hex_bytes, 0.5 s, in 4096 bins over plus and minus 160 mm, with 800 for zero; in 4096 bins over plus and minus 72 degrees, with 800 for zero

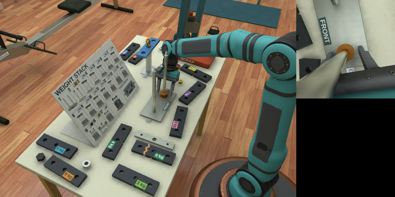R 79 882 928, -15 93 -35, -90 2 43, 59. Base. Camera 914, 0 71 71, 100 0 0

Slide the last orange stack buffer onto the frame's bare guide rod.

81085E6C38008008006BF800800800
